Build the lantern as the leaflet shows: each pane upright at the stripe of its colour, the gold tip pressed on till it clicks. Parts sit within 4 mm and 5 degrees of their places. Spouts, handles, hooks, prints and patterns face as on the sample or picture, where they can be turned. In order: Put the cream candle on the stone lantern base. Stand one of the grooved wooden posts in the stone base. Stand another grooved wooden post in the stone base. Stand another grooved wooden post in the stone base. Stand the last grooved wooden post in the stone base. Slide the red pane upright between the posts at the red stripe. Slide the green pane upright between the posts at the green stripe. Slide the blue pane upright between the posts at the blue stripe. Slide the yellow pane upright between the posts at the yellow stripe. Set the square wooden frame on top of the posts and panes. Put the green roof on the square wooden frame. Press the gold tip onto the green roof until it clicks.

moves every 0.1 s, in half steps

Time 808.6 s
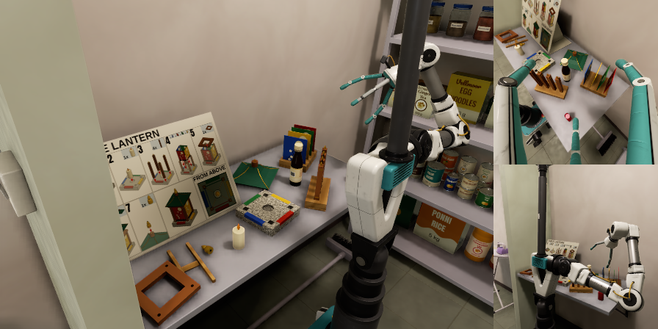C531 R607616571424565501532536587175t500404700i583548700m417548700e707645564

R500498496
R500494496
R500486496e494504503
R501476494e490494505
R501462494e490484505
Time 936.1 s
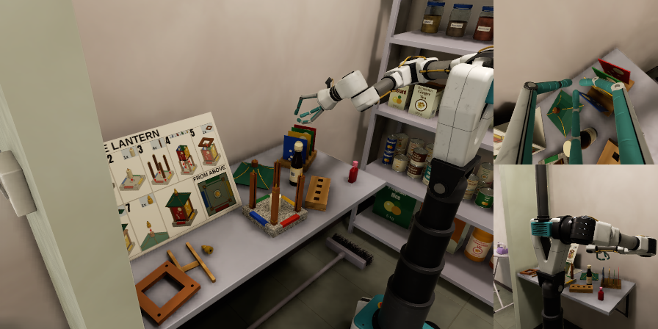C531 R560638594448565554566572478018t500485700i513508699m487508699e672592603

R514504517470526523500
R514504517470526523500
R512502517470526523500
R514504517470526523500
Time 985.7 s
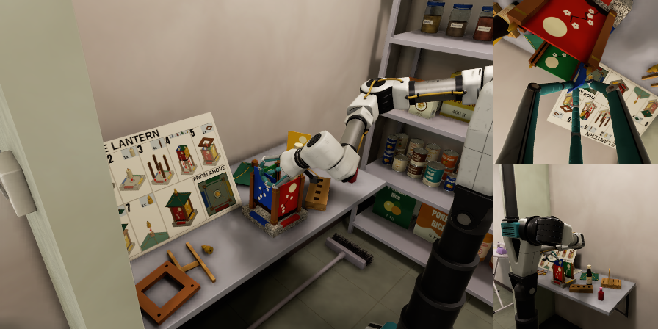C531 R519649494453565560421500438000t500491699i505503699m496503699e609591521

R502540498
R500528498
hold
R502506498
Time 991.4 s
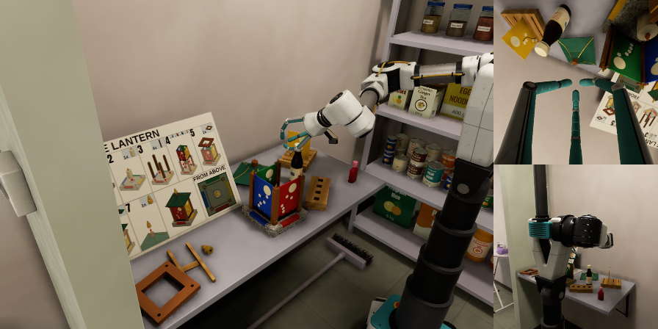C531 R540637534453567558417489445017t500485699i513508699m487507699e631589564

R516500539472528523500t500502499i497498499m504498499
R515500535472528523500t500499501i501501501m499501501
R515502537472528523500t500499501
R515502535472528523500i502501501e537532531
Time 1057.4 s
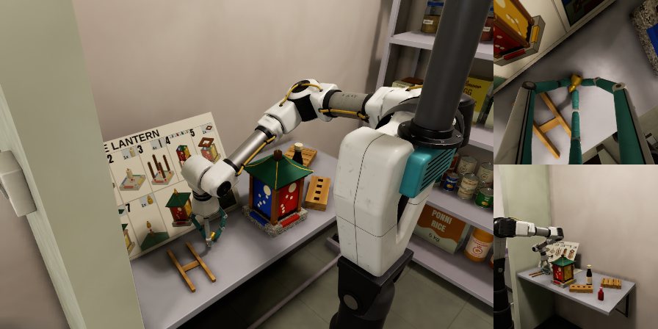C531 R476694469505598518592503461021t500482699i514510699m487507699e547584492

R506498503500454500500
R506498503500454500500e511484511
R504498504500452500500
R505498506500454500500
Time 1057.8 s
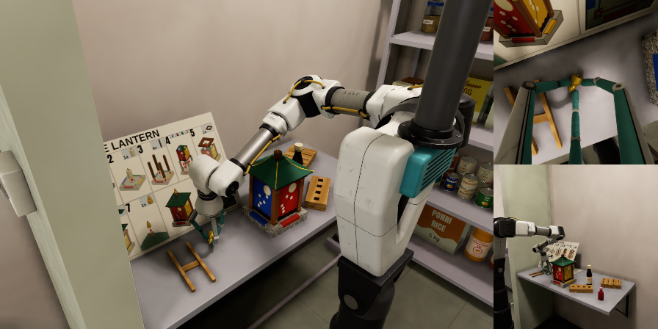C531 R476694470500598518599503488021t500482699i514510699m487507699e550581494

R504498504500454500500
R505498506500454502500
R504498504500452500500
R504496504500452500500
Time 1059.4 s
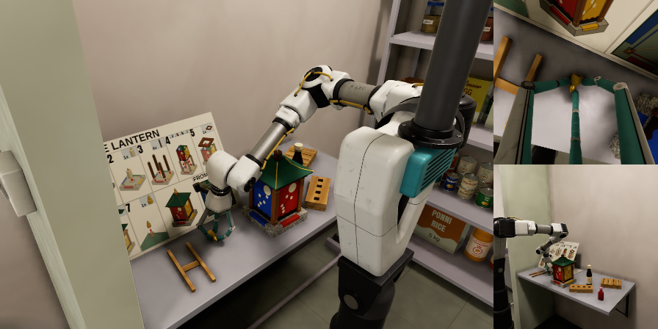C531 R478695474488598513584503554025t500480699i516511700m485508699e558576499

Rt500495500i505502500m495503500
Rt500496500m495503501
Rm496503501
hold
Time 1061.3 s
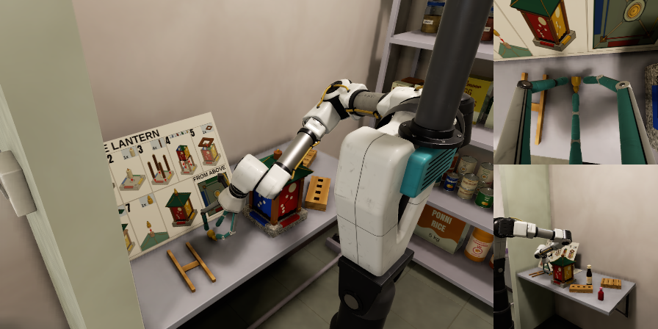C531 R478688474460589523592537515036t500476699i521512700m479512700e576589504

R505494491499536530500
R505494491499534530500
R505496491499534530500
R503496490499536530500
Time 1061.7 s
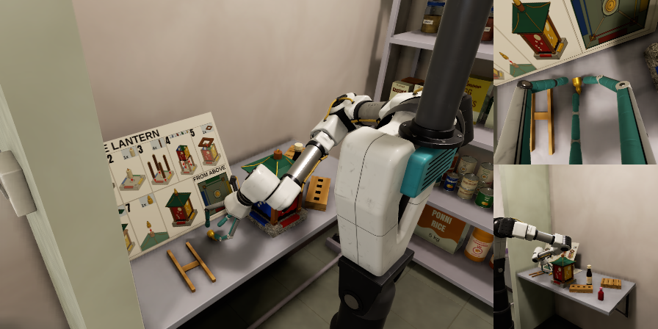C531 R479687473452582530586551497036t500476699i521512700m479512700e582599503

R503496490499536530500
R505496488499536530500
R505496488499534530500
R505498488499534530500e506554473
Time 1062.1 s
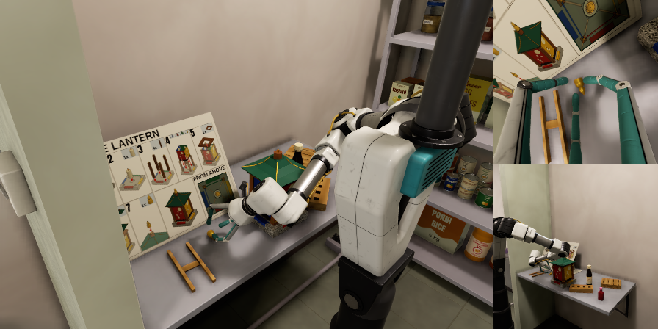C531 R479686473445572542571567477036t500476699i521512700m479512700e585609499

R503498488499536530500e501552472
R503498490499536530500
R503498488499536530500
R505498486501534528500
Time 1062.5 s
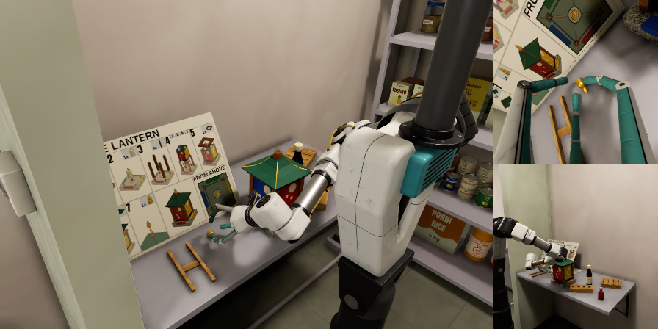C531 R479685472443563553551577463036t500476699i521512700m479512700e584619493

R503506490500524522500
R499510492501514512500
R500510498
hold
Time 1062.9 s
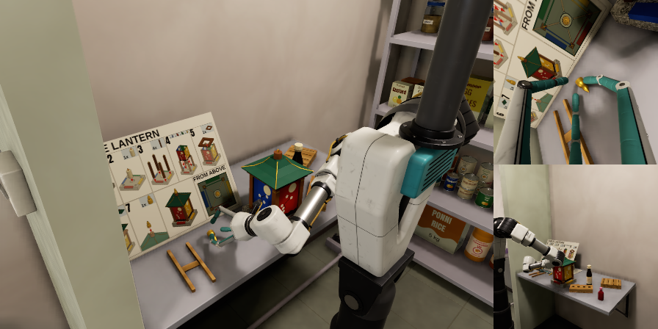C531 R480686471444557560539582458036t500476699i521512700m479512700e583625489

hold
R500500496
hold
R498502496500502500500
R492510499500508500500
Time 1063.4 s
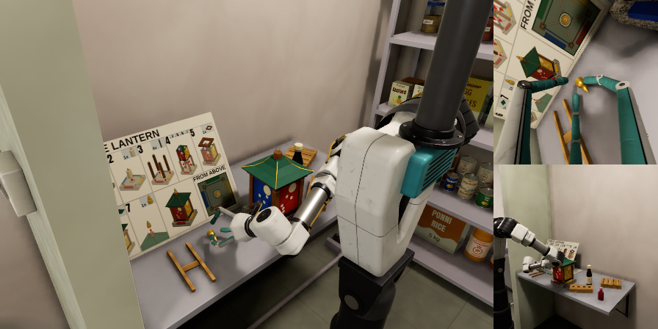C531 R480687471444557560539582458036t500476699i521512700m479512700e583625488

R486522501500516500500
R484528503500516500500
R486530505
R491524507
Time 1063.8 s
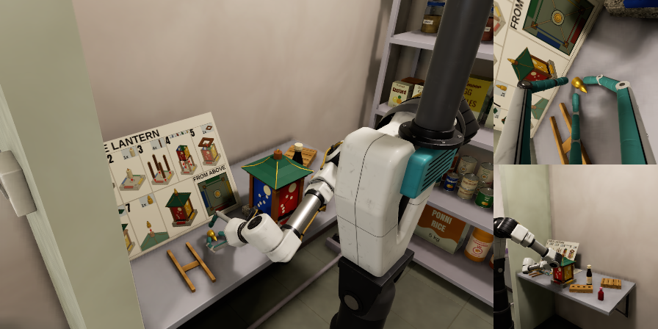C531 R477692473449557564536582455036t500476699i521512700m479512700e579628484

R494520505t500502500i497499500m503499500
R496514500t500505500i495498500m505497500
R498508498i495498500
R500506498t500504500i496497500m505497500
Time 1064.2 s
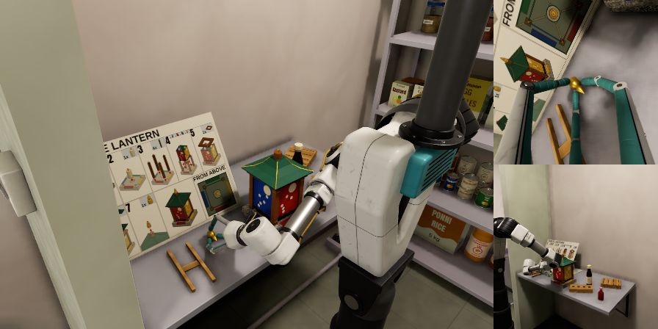C531 R477694473449557564536582455026t500480699i516510700m484509700e579629484

R500504498t500504500i496497500m505497500
R500504498t500504500i496497500m505497500
R500504498t500499500i495498500m505497500
Ri495498500m505497500
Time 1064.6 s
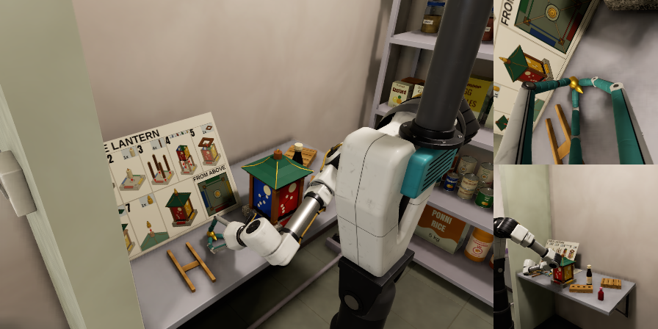C531 R477695473449557564535582455018t500480700i512506700m489506700e579629483

R500504498t500504499i497499499m503499499
R500502498t500510497i493498497m507498497
R500502498t500511497i492498497m508497496
Rt500509498i492497497
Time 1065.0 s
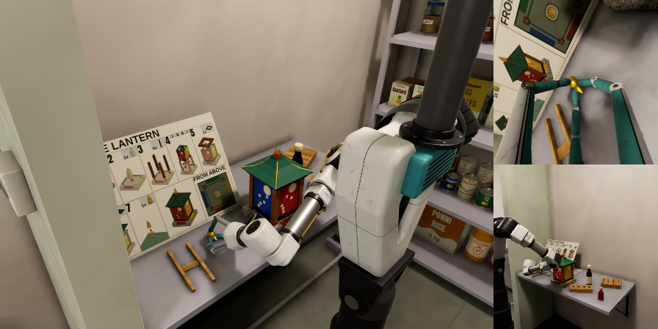C531 R477695473449557564535582455016t500482699i512506699m490505699e579629483

hold
hold
R502496498t500516495i484492494m515492494
R502488498t500517495i483491493m517491493
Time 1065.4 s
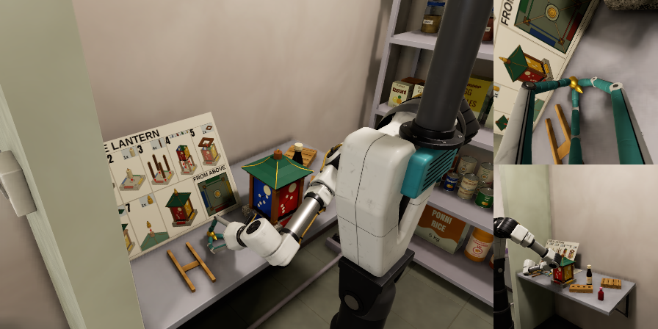C531 R477695473449557564535582455015t500483699i511506699m490505699e579629483

R500480498t500517494i481490492m518490492
R500474496t500517494i480488491m519488491
R500472496t500517494i479487490m521487490
R500472498t500518494i478486490m522486490
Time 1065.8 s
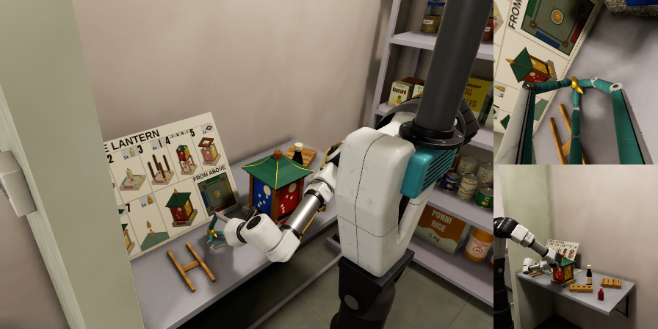C531 R477691473449557564536582455014t500484699i511506699m490506699e580628484

R500474498t500519493i477485489m523485489
R500480498t500520493i475484488m525485488
hold
hold
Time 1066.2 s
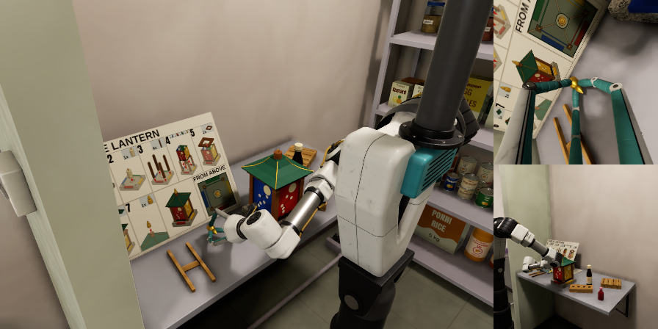C531 R477689473449557564536582455013t500484699i511506699m491506699e580628485

hold
R502480498e499488510
R504462502498502498500
R511436507489502493500
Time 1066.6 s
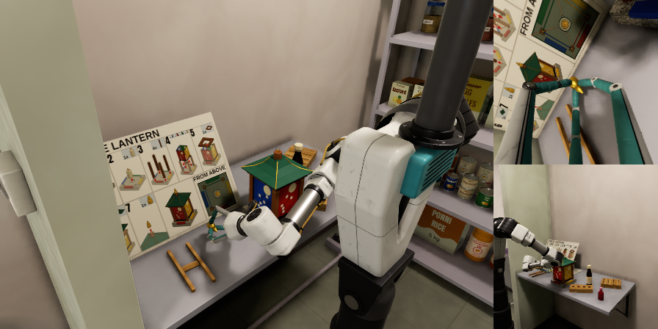C531 R477685474449558564536581454013t500484699i511506699m491506699e579626486

R517420514479504486500
R524410518470506481500
R524412520466506479500t500521492i473484486m526484487
R524416520464506477500
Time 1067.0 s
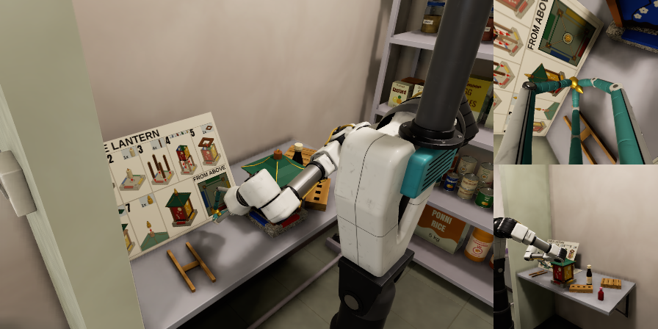C531 R482672477458574553542568440013t500484699i511506699m491506699e582618493

R526420522464506475500t500520493i475485488m524485488
R528422524462506475500
R530424523462506475500
R533426527462506475500
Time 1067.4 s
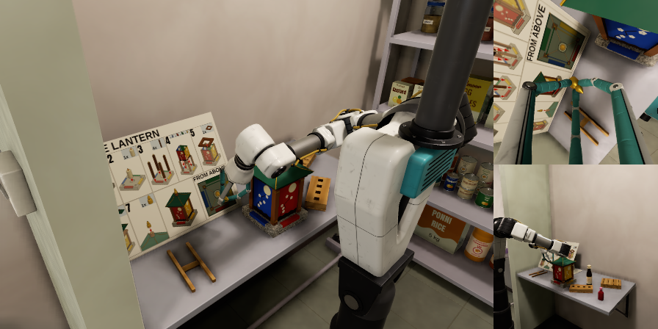C531 R488660480471589536548546425013t500484699i511506699m491506699e585608499

R535426527462506475500
R535430529462508475500
R537432529462508475500
R539434529462506475500e520436524
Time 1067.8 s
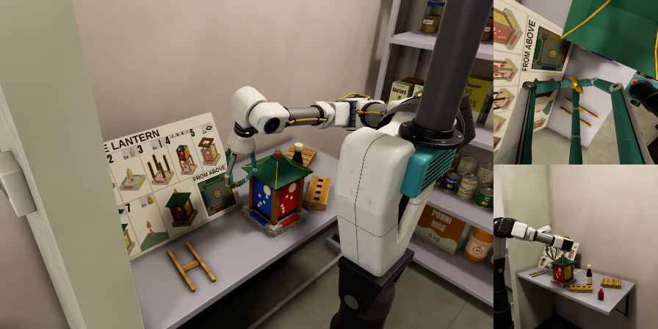C531 R495648484486598516549521416013t500484699i511506699m491506699e588599504

R541436532462506475500e527420528
R543438534462506477500e526424524
R545442534462506477500e524426520
R547446534462506475500e517434514
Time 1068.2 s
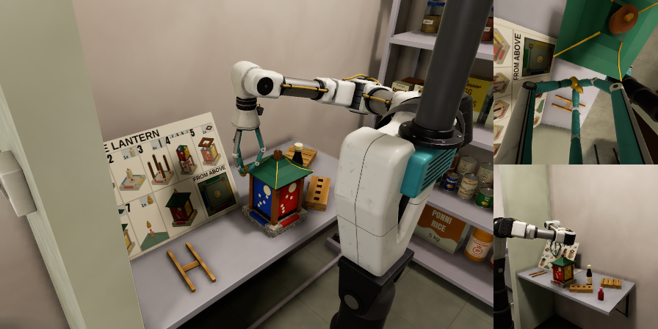C531 R503639489499600493548494412013t500484699i511506699m491506699e592586508

R547448536462506475500e517432512
R550450538462506475500e517428510
R550450538462506477500e511430507
R552452537464506477500e509428505
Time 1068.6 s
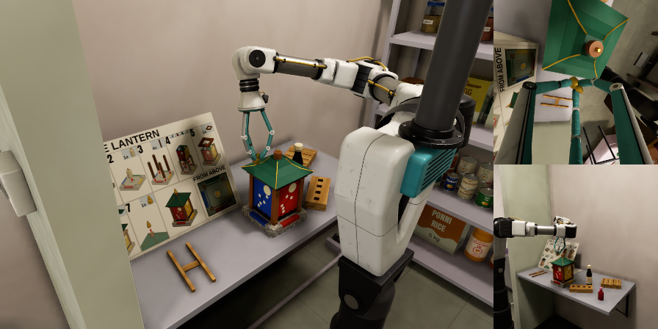C531 R513630495513595470542468415013t500484699i511506699m491506699e595573510

R552454539464506477500e500432504
R558456541466504477500
R560452543468504479500
R558462537476502484500
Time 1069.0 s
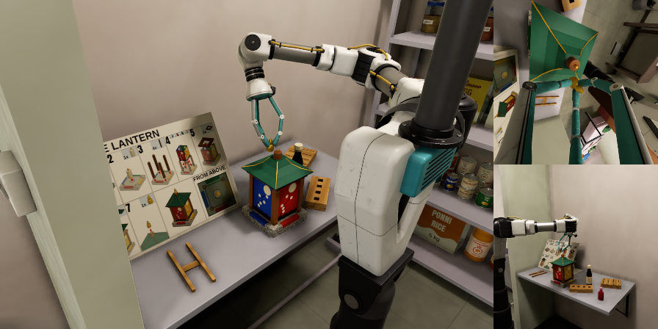C531 R524622501523584451534446423013t500484699i511506699m491506699e595564510

R549474530487502491500e516440497
R534496517e512442499
R517508507
R506514497t500519493i475484487
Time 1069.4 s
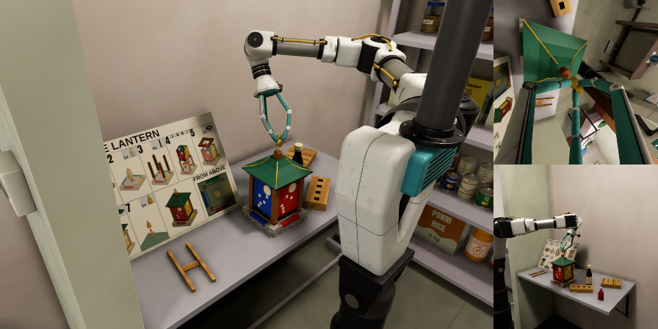C531 R529621504525581448532442425013t500484699i511506699m491506699e597557510

hold
hold
hold
hold
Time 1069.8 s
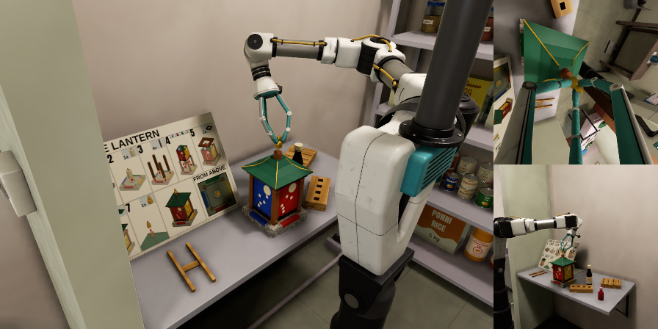C531 R529622505525582448532442425013t500484699i511506699m491505699e597557510

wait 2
R500502496502500500500
R500504496504500502500
R500506496
R500506498
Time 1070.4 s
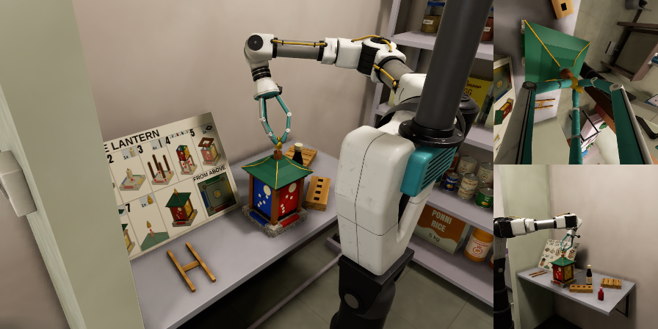C531 R529623505525582449532443424013t500484699i511506699m491505699e598558510

R500506498502500500500
R500506498
R500504496
R500504496
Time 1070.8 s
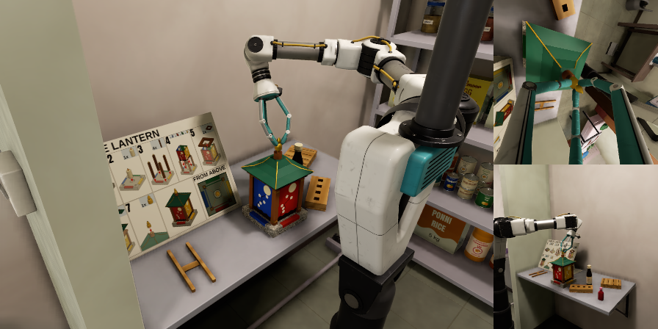C531 R529624505525583450532444424013t500484699i511506699m491505699e598558510

R500504496
R500506496t500522492i471482485m528482486
R500504496t500519493i475484487m524484488
R500506496t500522492i471482485m528482486
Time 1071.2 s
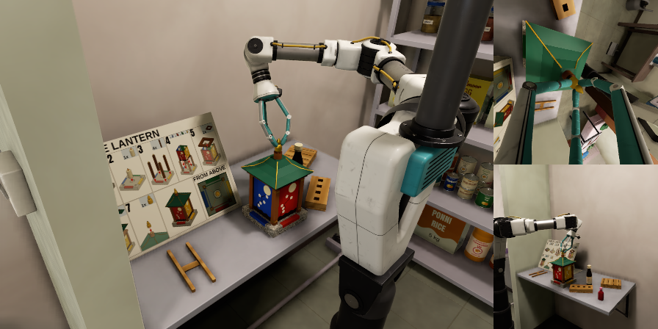C531 R529625505525583450532444424013t500485698i511506699m491505699e598559510

R500508496t500525490i468480482m531480483
R500510498t500527489i465478479m534478480
hold
R500498496i465477480
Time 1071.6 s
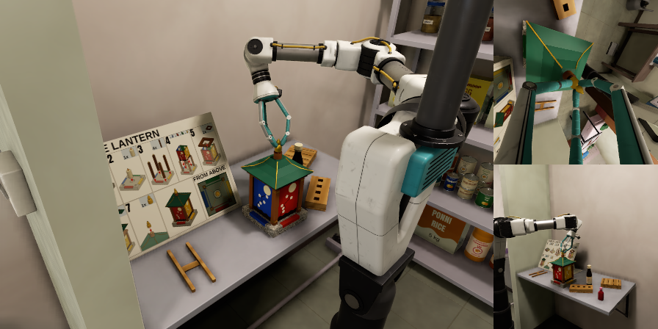C531 R529625505524583450532444424012t500486698i510507698m491506699e597559510

hold
hold
R502498496
hold
hold
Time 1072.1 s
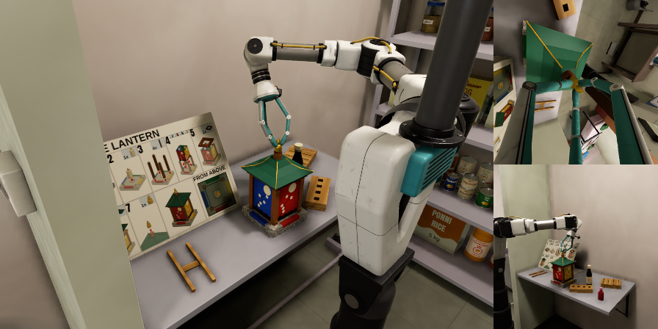C531 R529625505525583450532444424012t500486698i510506699m491505699e598559510

R502502496t500525490i464478479m535479480
R502504496
R502508496
R500512496
R500514498
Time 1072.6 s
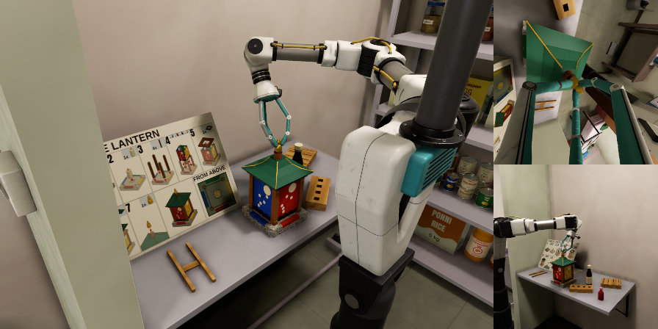C531 R529625505524583450532444424012t500487697i510507699m491506699e598559510

R500516498
R500518498
R500520498t500523492i465476479
R500522498
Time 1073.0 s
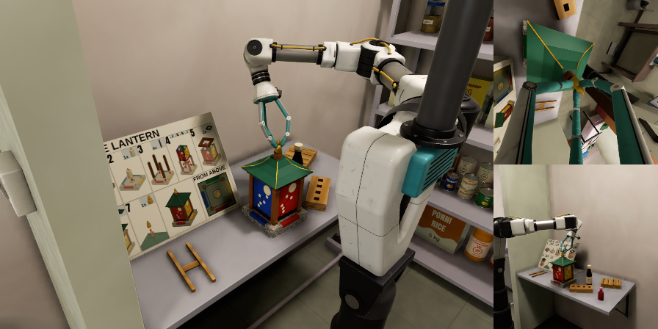C531 R529626505524583450532444424012t500488697i511507699m491507699e597560510

R502524498t500525490i464478481m535478481
R502522498
R502524498
R502526498
